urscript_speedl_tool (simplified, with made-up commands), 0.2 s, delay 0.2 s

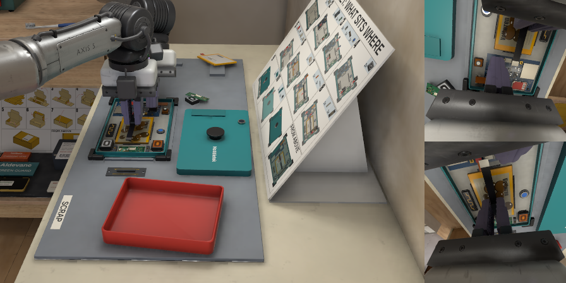R -145 469 837, 0 100 0, 100 0 -1, 9. L -118 483 916, 0 90 -44, -100 0 0, 0. Base. Camera 518, 1 53 85, 100 -1 0

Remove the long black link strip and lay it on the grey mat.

right: speedl(in_tool([-0.003, -0.158, 0.020, 0.02, -0.01, 0.00]), a=5)
right: rq_move(255)
left: speedl(in_tool([0.000, 0.000, 0.000, 0.00, 0.00, 0.00]), a=5)
left: rq_move(254)
set_base([0.000, 0.000, 0.00])
